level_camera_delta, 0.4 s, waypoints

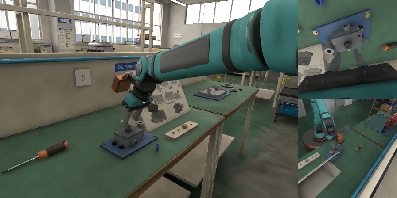R -60 280 660, -31 90 29, -69 0 -73, 40. Camera 390, 1 28 96, 100 -4 0

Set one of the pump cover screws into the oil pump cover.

R571496534490473486500
